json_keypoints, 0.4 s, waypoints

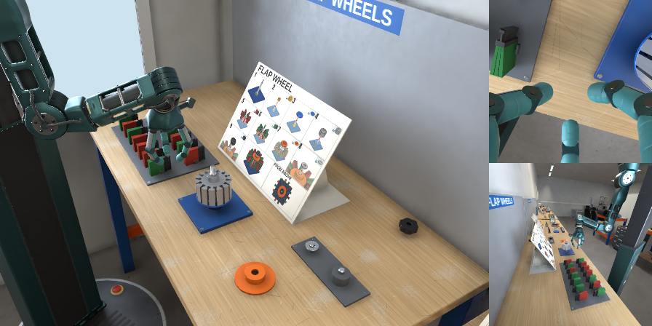R 224 253 118, 0 0 -100, 82 -57 0, 40, tips 0 -28 153, 24 14 152, -25 14 152. Base. Camera 969 -422 765, -49 67 -56, 81 59 0
{"arm": {"points": [223.9, 253.1, 237.9, 199.2, 269.9, 117.9, 248.6, 236.0, 117.9], "thumb": [0.0, -28.4, 152.5], "index": [24.2, 13.9, 152.0], "middle": [-24.6, 14.2, 152.0]}, "base": [0.0, 0.0, 0.000]}

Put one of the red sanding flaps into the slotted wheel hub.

{"arm": {"points": [223.8, 252.7, 238.0, 199.2, 269.6, 118.0, 248.4, 235.8, 118.0], "thumb": [0.0, -27.8, 152.6], "index": [24.3, 13.9, 152.0], "middle": [-24.2, 13.8, 151.9]}, "base": [1.0, 0.1, 0.187]}
